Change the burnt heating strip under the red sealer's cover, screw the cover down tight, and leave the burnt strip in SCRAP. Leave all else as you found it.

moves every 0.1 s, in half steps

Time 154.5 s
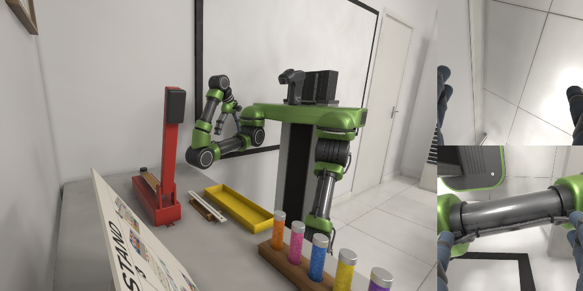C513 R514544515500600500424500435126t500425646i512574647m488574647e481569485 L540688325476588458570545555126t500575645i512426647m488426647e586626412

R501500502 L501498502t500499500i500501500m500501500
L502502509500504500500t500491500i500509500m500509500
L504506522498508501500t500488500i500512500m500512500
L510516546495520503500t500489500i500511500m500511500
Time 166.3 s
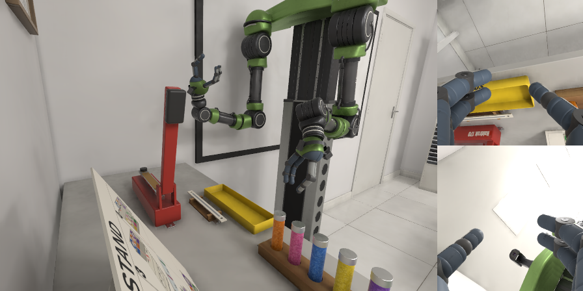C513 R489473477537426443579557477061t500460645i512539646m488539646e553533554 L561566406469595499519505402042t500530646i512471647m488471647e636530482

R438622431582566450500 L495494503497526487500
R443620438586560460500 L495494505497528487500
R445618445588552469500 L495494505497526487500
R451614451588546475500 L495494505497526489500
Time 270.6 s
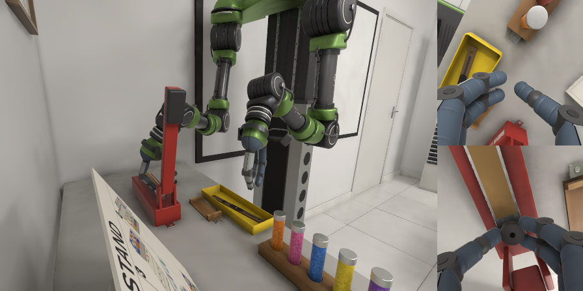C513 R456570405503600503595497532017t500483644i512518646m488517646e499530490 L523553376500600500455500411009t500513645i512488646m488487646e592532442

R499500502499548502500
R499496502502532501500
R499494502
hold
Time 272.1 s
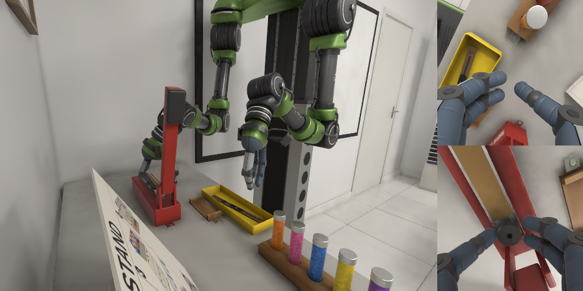C513 R457570406502600502596498528032t500475645i512524647m488525647e500530490 L523553376500600500455500411009t500513645i512488646m488487646e592532442

R525500515497460503500t500483501i500516500m500516500
R524498517497462503500i500512500
R524498519498466501500
R519498528
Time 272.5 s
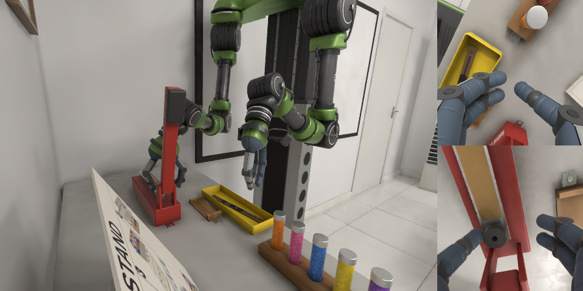C513 R460570408500600501589500546061t500460646i512538647m488538647e502531496 L523553376500600500455500411009t500513645i512488646m488487646e592532442

R514498537t500499500
R515500544m500501500
R517500542500498500500t500504500
R525500530t500506500
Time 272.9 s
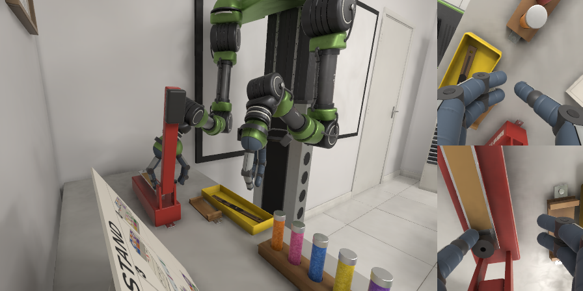C513 R462570414500600500587500549067t500455646i512538647m488539646e504532502 L523553376500600500455500411009t500513645i512488646m488487646e592532442

R534500514t500507500
R537500494t500508499
R538500477
R531498463t500505499
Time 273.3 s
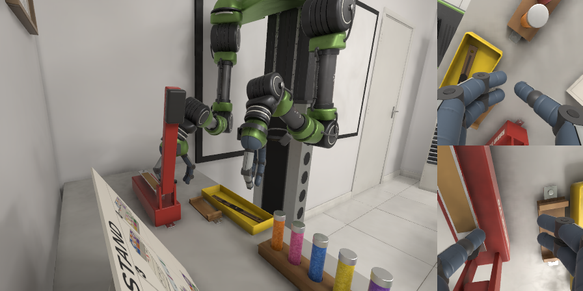C513 R467570415500600501588500548057t500465645i512539647m488539646e505533504 L523553377500600500455500411009t500513645i512488646m488487646e592532442

R522498452
R505498454t500497501
R490500462t500493502
R476500475t500490502
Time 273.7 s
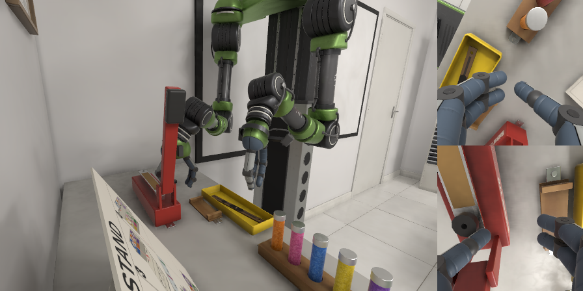C513 R469570408500600500587500549053t500469645i512539647m488539646e504532499 L523553376500600500455500411009t500513645i512488646m488487646e592532441

R465500490t500489502
R462502508t500487501
R462502523t500487501
R470502541t500489500
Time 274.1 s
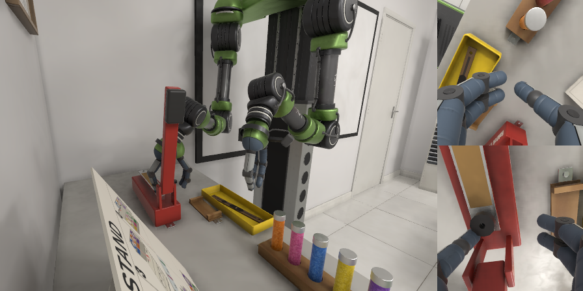C513 R464570407500600500587500550067t500454646i512539647m488539646e503531497 L523554376500600500455500411009t500513645i512488646m488487646e592532441

R482502551
R497500549t500501500
R509498542t500504500
R520498524t500506500
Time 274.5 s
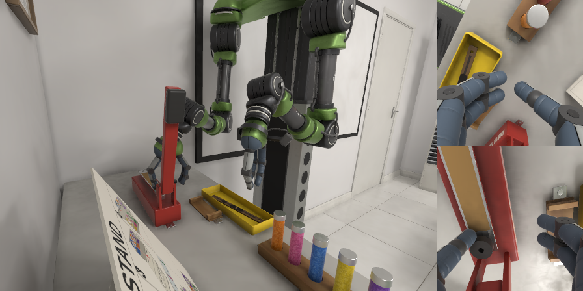C513 R462570414500600500587500549069t500453646i512539647m488539646e504532503 L523553377500600500455500411009t500513645i512488646m488487646e592532442

R528498510t500507499
R533500493t500507499
R535500479t500508499
R533498464t500507500
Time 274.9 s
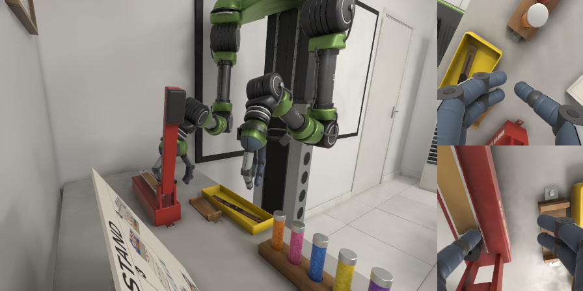C513 R466571416499600501588500547062t500459645i512539647m488539646e505533504 L522553377500600500455500411009t500513645i512488646m488487646e592532442

R526498451t500506500
R513498446
R492500454t500494501
R475500470t500491501
